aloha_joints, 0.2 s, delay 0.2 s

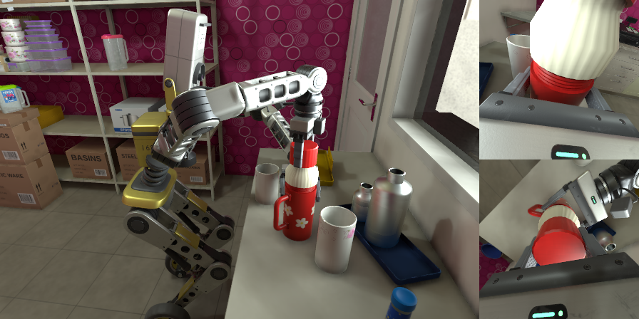R joints -33 135 47 87 -54 96 -123, 437 -302 995, 0 0 -100, 48 88 0, 70. L joints 97 -14 -119 58 -139 -32 63, 436 -310 875, -11 -98 -15, -99 12 0, 88. Torso joints 230. Base. Camera 296 -1010 1340, -4 90 -44, 100 3 -2
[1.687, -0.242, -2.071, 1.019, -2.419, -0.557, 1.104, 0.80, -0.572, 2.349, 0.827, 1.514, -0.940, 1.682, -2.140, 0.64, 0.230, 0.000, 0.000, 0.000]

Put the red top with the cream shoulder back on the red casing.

[1.688, -0.242, -2.072, 1.020, -2.419, -0.557, 1.105, 0.71, -0.572, 2.341, 0.822, 1.528, -0.945, 1.673, -2.136, 0.55, 0.230, 0.000, 0.000, 0.000]
